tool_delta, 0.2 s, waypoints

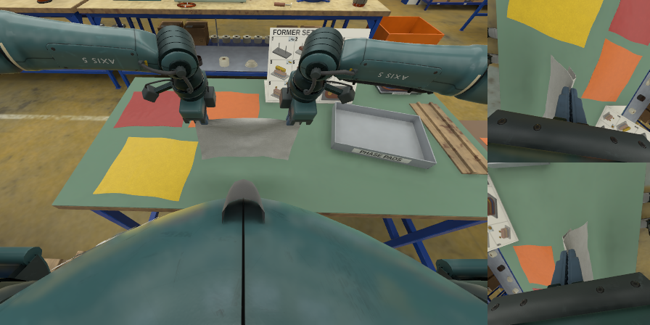R 129 349 386, 1 95 31, 0 31 -95, 2. L -110 349 390, 1 95 30, 1 -30 95, 2. Base. Head 0 55. Camera 1420, 0 82 57, 100 0 0

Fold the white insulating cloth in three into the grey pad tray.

R499498495500500500501 L500502494498500500501 B500500500 E501500
